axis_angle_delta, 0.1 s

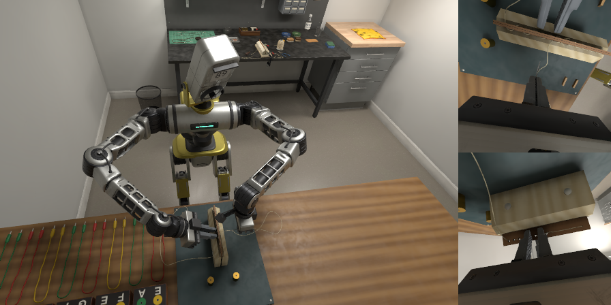R 510 -27 956, 1 82 -57, -100 1 0, 14. L 511 76 961, 0 1 -100, -100 1 0, 1. Base. Camera 915 -106 1808, -67 19 -72, 20 98 7

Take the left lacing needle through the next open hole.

right position: 0.0 0.0 0.0; rotation: -0.14 -0.95 0.26 0.1
left position: 0.1 -2.3 -0.1; rotation: 0.06 -0.08 -1.00 0.3; gripper: 0.0
base: 0.0 0.0 0.0
